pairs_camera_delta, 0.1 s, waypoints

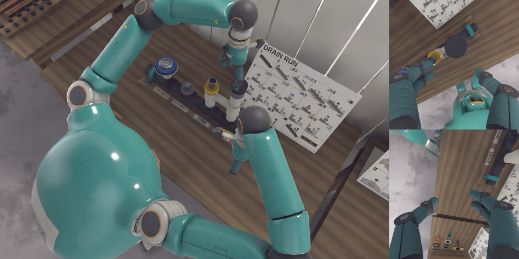R 127 86 818, -1 44 90, 39 -83 41, 61, tips 0 -39 146, 12 37 148, -12 41 147. L 118 -176 894, -1 45 90, 26 86 -43, 78, tips 0 48 146, 12 -47 146, -12 -47 146. Base. Camera 1101, 1 -45 -89

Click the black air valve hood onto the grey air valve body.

R: position x=+0 y=+0 z=+0 grip=+19 thumb thumb_x=+0 thumb_y=-10 thumb_z=+0 index index_x=+0 index_y=+11 index_z=+0 middle middle_x=+0 middle_y=+7 middle_z=+0 | L: position x=-40 y=-6 z=-23 rotation rx=-0.5 ry=+0.1 rz=-0.3 grip=+2 thumb thumb_x=+0 thumb_y=+1 thumb_z=+0 index index_x=+0 index_y=-1 index_z=+0 middle middle_x=+0 middle_y=-1 middle_z=+0 | base forward=+0 left=+0 turn_left=+0.0
